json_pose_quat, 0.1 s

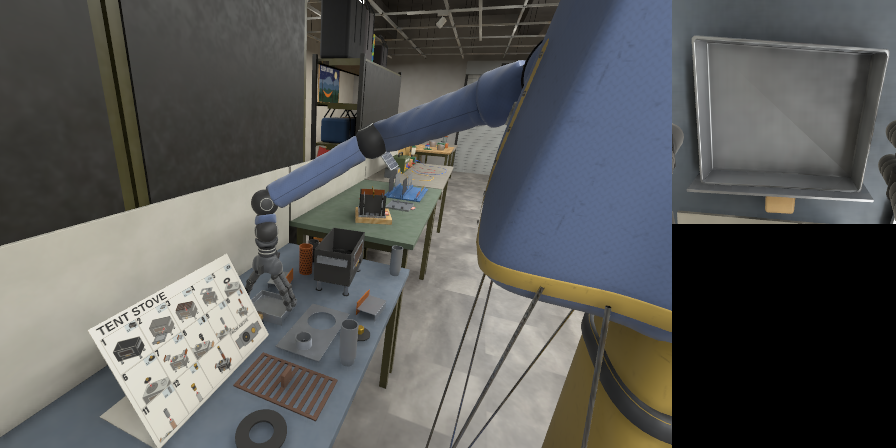R 820 -167 53, 0 0 -100, -100 -9 0, 152, tips 0 -92 177, 15 91 178, -15 91 178. Base. Camera 182 664 721, 39 -85 -34, -90 -43 5
{"arm": {"position": [0.820, -0.167, 0.053], "rotation": [0.000, -0.739, 0.673, -0.001], "gripper": 0.152, "thumb": [0.000, -0.092, 0.177], "index": [0.015, 0.091, 0.178], "middle": [-0.015, 0.091, 0.178]}, "base": [0.000, 0.000, 0.000]}

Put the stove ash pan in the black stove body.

{"arm": {"position": [0.820, -0.167, 0.035], "rotation": [0.002, -0.739, 0.673, -0.003], "thumb": [0.000, -0.091, 0.177], "index": [0.015, 0.090, 0.178], "middle": [-0.015, 0.090, 0.178]}}
